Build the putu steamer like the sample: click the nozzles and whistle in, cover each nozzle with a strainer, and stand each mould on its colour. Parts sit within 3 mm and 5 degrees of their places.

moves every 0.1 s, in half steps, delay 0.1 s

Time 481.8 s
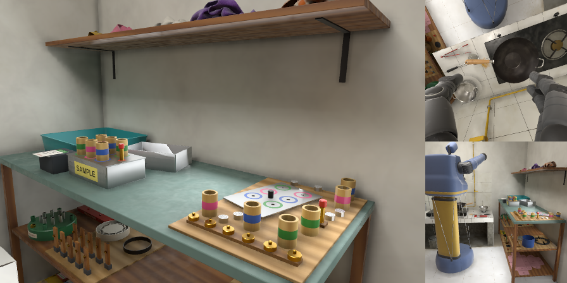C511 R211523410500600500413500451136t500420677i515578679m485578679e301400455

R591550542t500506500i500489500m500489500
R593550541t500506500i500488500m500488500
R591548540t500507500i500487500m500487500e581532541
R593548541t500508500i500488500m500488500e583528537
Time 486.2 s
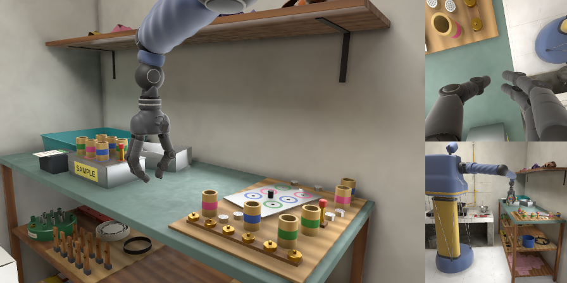C511 R461565450499600500418499443022t500477677i515522678m485522678e502463355

R609488472
R608488471501498499500e502494445
R609490469e501498449
R609492469e499500456
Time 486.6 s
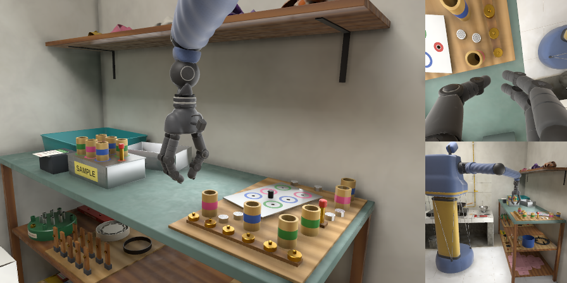C511 R484563444499600500418499442022t500477677i515522678m485522678e503461341

R607492469e499498467
R599494470500500497500e499494473
R587496475e500492486
R562496484e500484494
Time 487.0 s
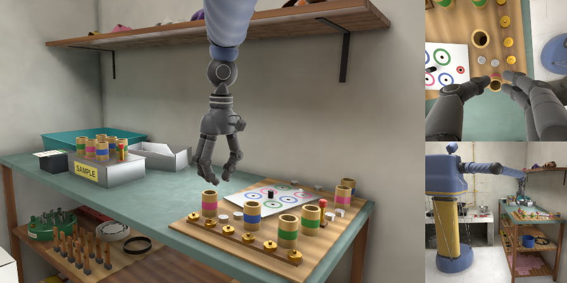C511 R504562439499600500418499442022t500477677i515522678m485522678e503460332

R536496491e501478504
R513496496
R501496499
hold
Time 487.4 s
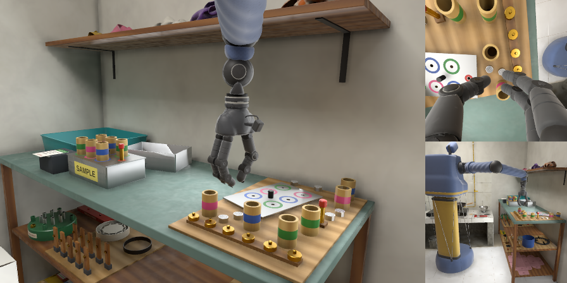C511 R514562436500600500418500442022t500477677i515522678m485522678e503456330

R497498500
hold
hold
R496496501
R493494501
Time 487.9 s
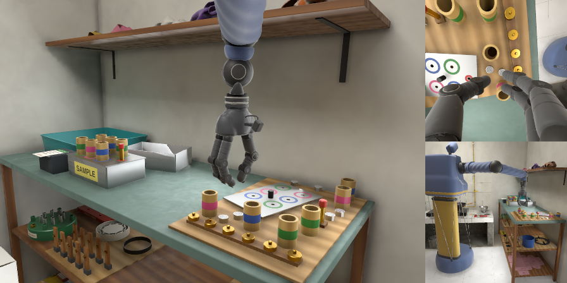C511 R514562436500600500418500442022t500477677i515522678m485522678e503456330

hold
hold
hold
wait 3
Re501510510
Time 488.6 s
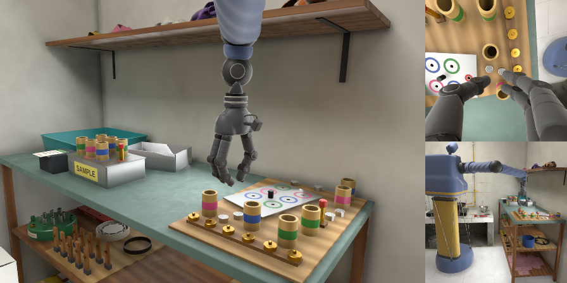C511 R514562436500600500418500442022t500477677i515522678m485522678e503456330

R496496501
hold
Re501512510
hold
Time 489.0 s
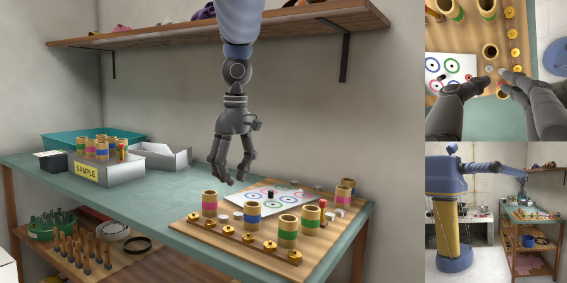C511 R514561436500600500418500442022t500477677i515522678m485522678e503457330

Re501518507
hold
Re500512508
Re500504508
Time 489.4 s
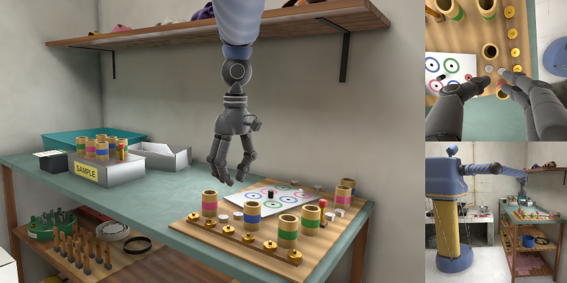C511 R514561436500600501418500442022t500477677i515522678m485522678e503460330

Re500504511
Re500504511
R497494500e500506508
Re498504507
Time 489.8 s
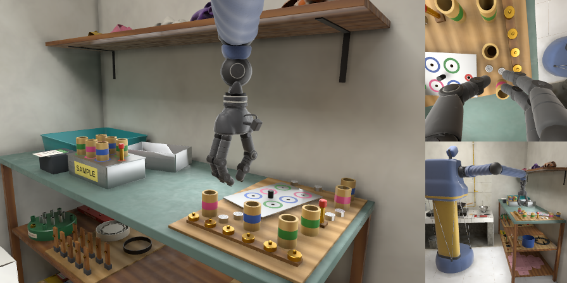C511 R514562436500600500418500442022t500477677i515522678m485522678e503460330

Re498506510
Re498506510
Re498504510
Re497500508
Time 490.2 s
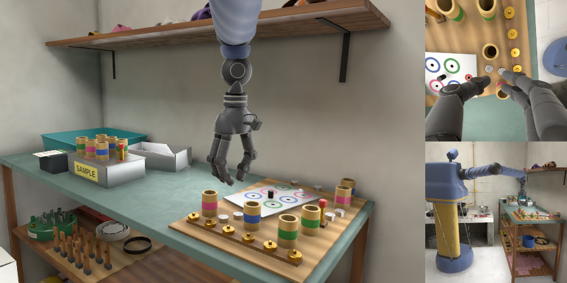C511 R514561436500600500418500442022t500477677i515522678m485522678e502461329

Re496504510
Re496508510
Re496510510
Re494508508
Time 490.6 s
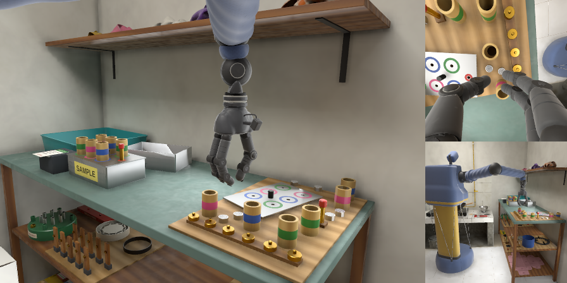C511 R514561436500600500418500442022t500477677i515522678m485522678e501461329

Re494506508
Re493504510
Re493506510
Re493508510
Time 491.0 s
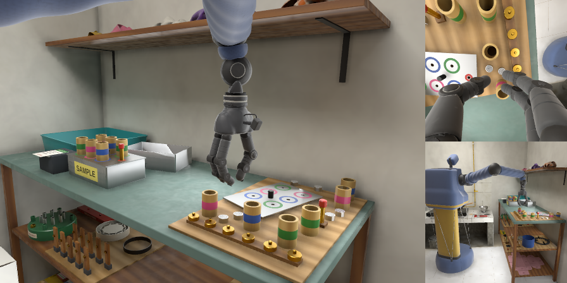C511 R514561436500600500418500442022t500477677i515522678m485522678e500461329

Re493508510
Re493506510
Re493508510
Re493508510
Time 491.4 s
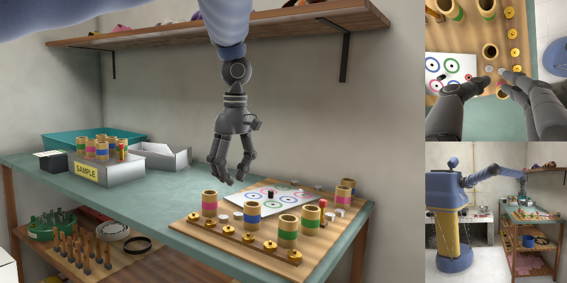C511 R514561436500600500418500442022t500477677i515522678m485522678e498462329

Re493510510
R499498501e493510510
Re491510511
Re490510510
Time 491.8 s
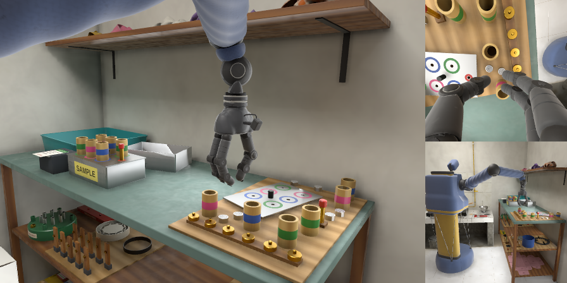C511 R514561436500600500418500442022t500477677i515522678m485522678e496463329

Re490510510
Re490510510
Re490512510
Re489512511
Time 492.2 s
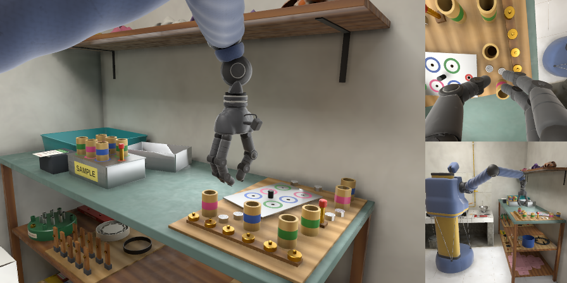C511 R514561436500600500418500442022t500477677i515522678m485522678e493464329

Re489512511
Re489510511
Re489512511
Re489514511
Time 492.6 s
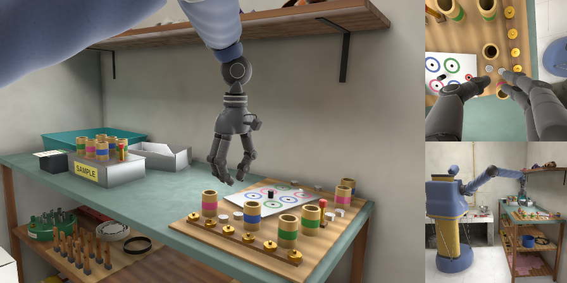C511 R514561436500600500418500442022t500477677i515522678m485522678e490466330

Re487514513
R497498500e486512511
Re486514511
Re486514511
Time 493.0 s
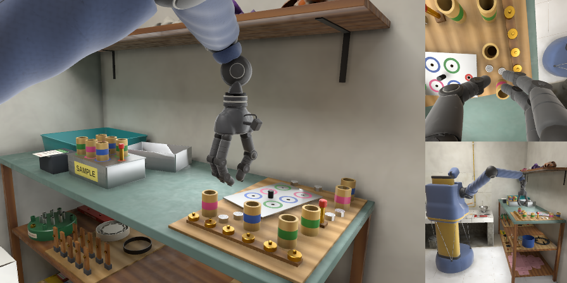C511 R514561436500600500418500442022t500477677i515522678m485522678e487467330

Re487516513
Re488514514
Re490512513
R497498500e490510513
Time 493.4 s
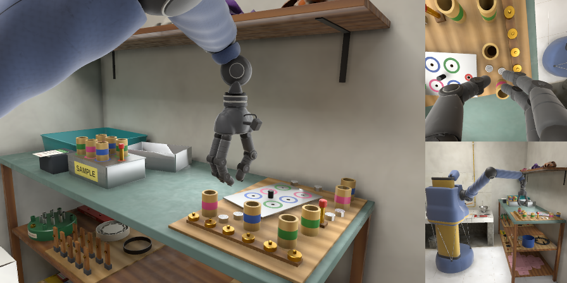C511 R514561436500600500418500442022t500477677i515522678m485522678e483469331

Re491510511
Re493510513
Re493510513
Re494510511
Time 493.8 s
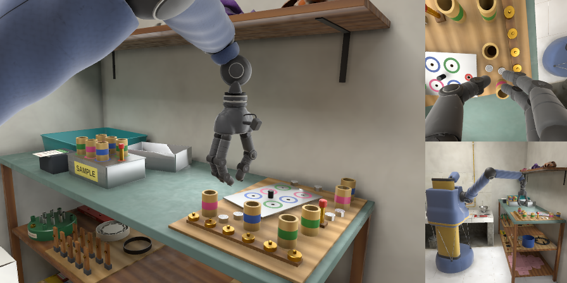C511 R514561436500600500418500442022t500477677i515522678m485522678e480470331

Re497510511
Re497508511
hold
Re498508510
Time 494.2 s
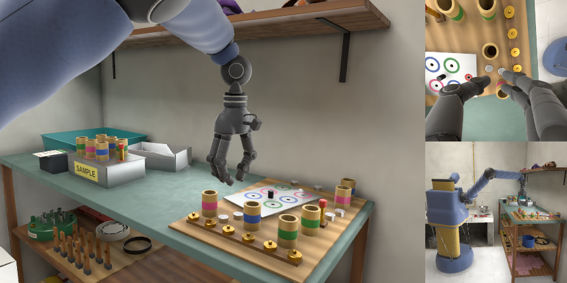C511 R514562436500600500418500442022t500477677i515522678m485522678e479471332

R497500500
hold
hold
hold
R510500513e492488530
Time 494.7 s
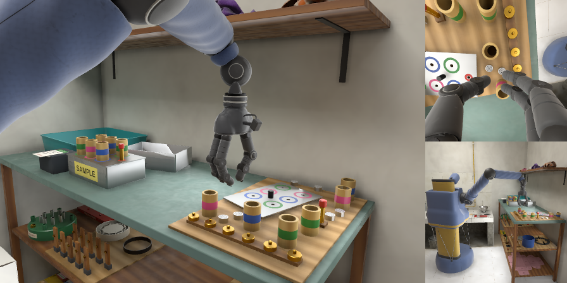C511 R514562436500600500418500442022t500477677i515522678m485522678e478472332

R525504529e484476552
R543508550500498500500e492488578
R557510565
R565514573
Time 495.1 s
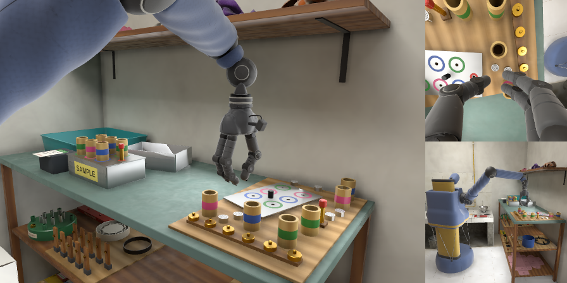C511 R519563442500600500419500442022t500477677i515522678m485522678e475468341

R567514577
R565512576
R565510573
R560510567
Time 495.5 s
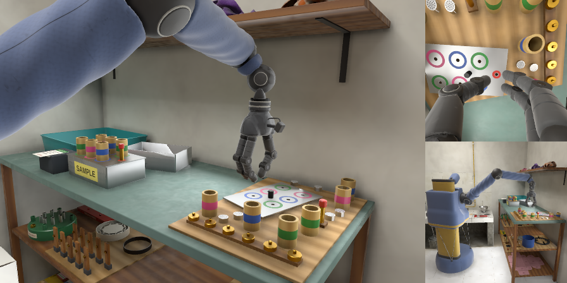C511 R532566456499600500419499441022t500477677i515522678m485522678e476472363

R554510562
R543508547
R532504533e482522579
R517500517e485510551
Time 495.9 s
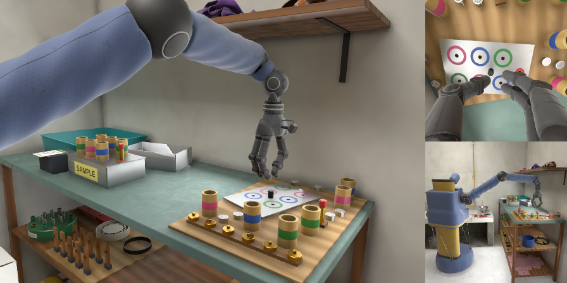C511 R545569472499600500419499441022t500477677i515522678m485522678e473478385

hold
hold
hold
hold
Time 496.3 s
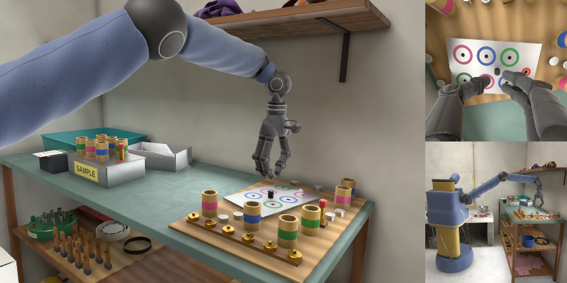C511 R547569474500600500419500442022t500477677i515522678m485522678e471477390

hold
hold
R499496496
hold
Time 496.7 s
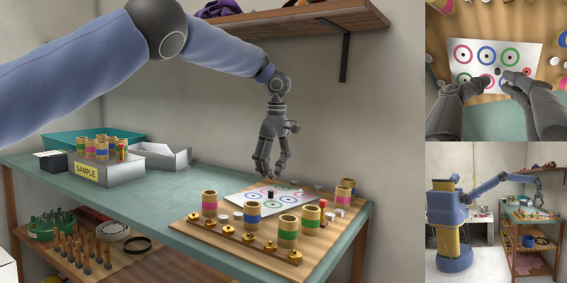C511 R547569474500600500419500441022t500477677i515522678m485522678e471477389

R499496496
hold
hold
R499510499e498510518
R499526499e498508516
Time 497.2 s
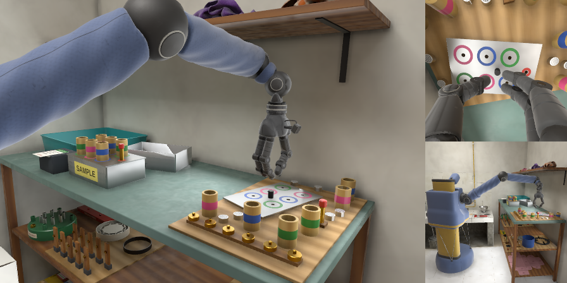C511 R548569474500600500419500441022t500477677i515522678m485522678e471477389

R497544497e503510511
R497552497e511518506
R497552497
R499542499
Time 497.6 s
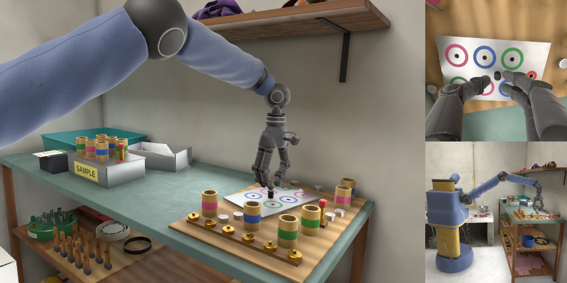C511 R547579474500600500419500442022t500477677i515522678m485522678e471477389

R499526499
R500510497
hold
R497498497
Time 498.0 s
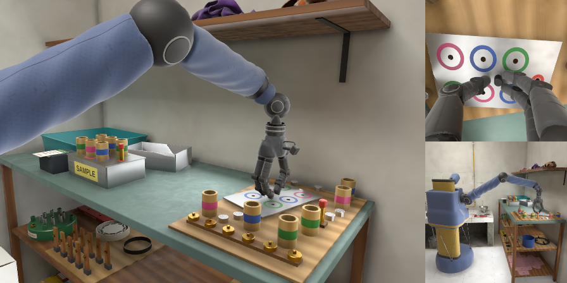C511 R548585474500600500419500441022t500477677i515522678m485522678e474480387

Rt500504500i500496500m500496500
Rt500505500
Rt500505500i500496500m500496500
Rt500505500i500495500m500495500
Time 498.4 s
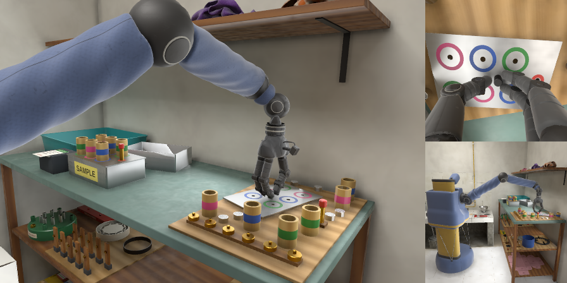C511 R548585474500600500419500441015t500481677i515519678m485519678e474480387

Rt500505500
Rt500505500i500495500m500495500
Rt500500499i500495500m500495500
R497498497t500502499i500499500m500499500
Rt500509497i500495498m500495498
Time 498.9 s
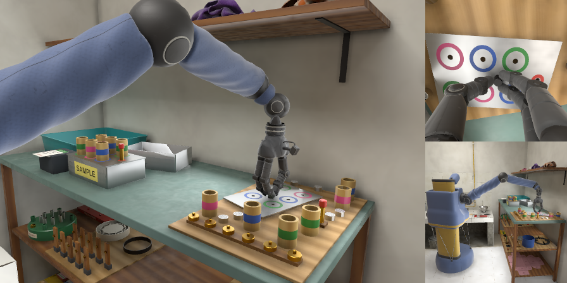C511 R547585474500600500419500441007t500484677i515514678m485514679e474480387

Rt500517493i500491495m500491495
Rt500521491i500487494m500487494
hold
Rt500519491i500487495m500487495
hold
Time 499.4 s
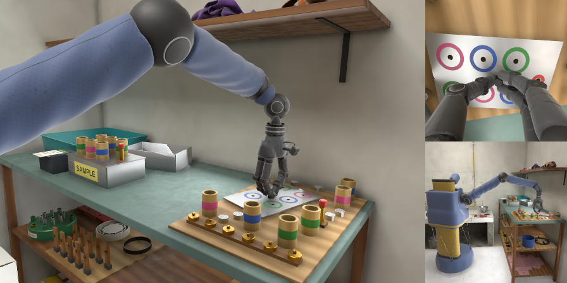C511 R548585474500600500419500441002t500487676i515513677m485513677e474480387

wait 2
R497492497
R496486499500498500500
R489468508500494500500
R477452519500488500500
R456448537500476500500
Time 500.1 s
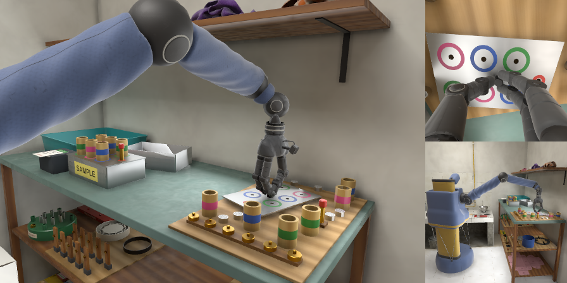C511 R547583475500600500420500440002t500488676i515513677m485512677e473479388

R438458551500466500500
R428468561500462500500
R430472563500460500500
R431472561501460499500
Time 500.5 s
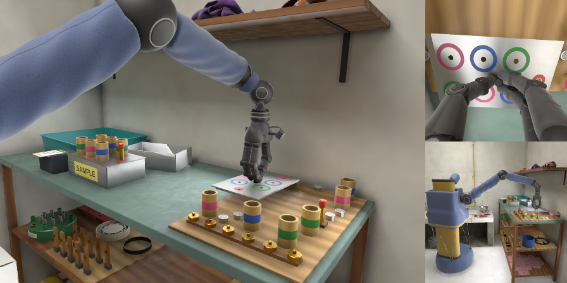C511 R535575485500600499435499424002t500488676i515512677m485513677e464472394

R431472561503460500500
R428470561501462501500
R430472560501462501500
R430472563501460501500
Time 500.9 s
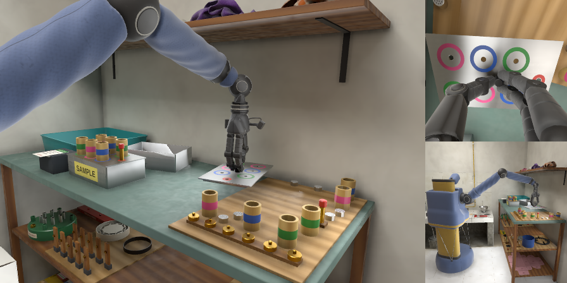C511 R521570499500600499460499408002t500488676i515512677m485512677e455467403

R431472561501460501500
R430472560501460501500
R428470561503460500500
R430472560503462500500
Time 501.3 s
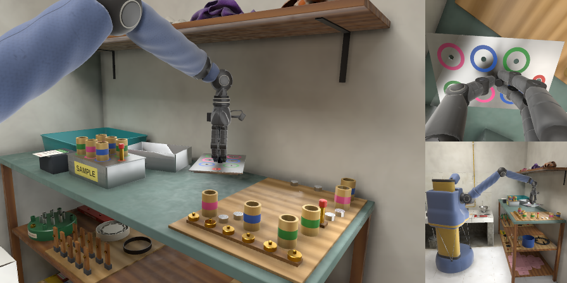C511 R506566513500600499489499401002t500488676i515512677m485512677e444463412

R431474561501462501500
R430480563501460501500
R431486561501462501500
R430488560503462500500
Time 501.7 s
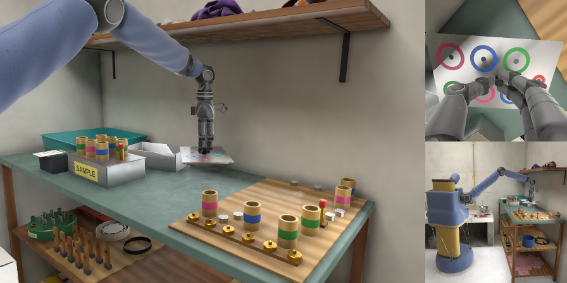C511 R491562527500600499517499402002t500488676i515512677m485512677e433461421

R430490560503460500500
R431490561503460500500
R431492561501462501500
R430492560501462501500
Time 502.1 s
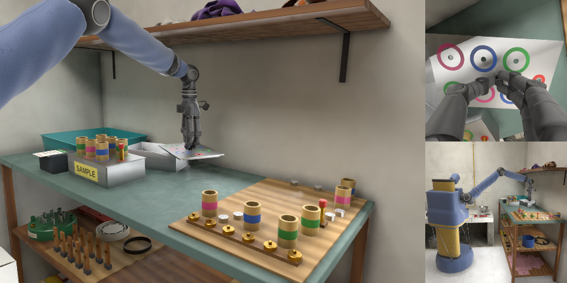C511 R476561540501600499545499411002t500488676i515512677m485512677e422462429

R428492561501460501500
R428490561501460501500
R431492561503462500500
R433492560503462500500
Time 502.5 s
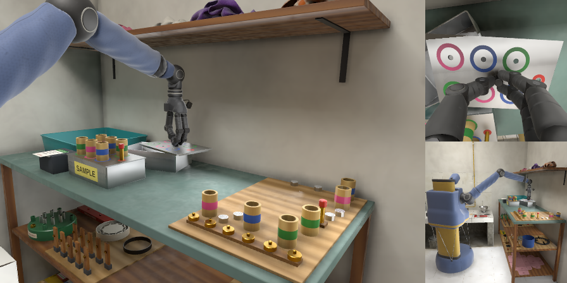C511 R461561554500600499569499428002t500488676i515512677m485512677e412465439

R431492558501462501500
R431492558501462501500
R434492558501462501500
R447494546501470501500
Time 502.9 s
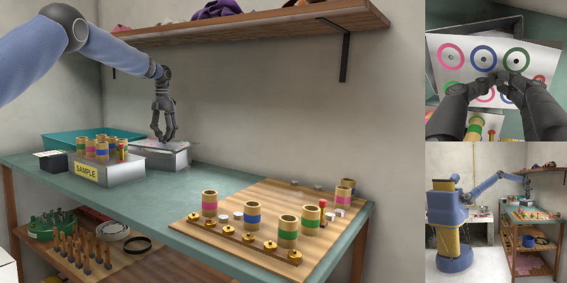C511 R446561568500600499587499450002t500488676i515512677m485512677e402471447

R464496529501480501500
R483494511504490501500
hold
R499490496501500501500
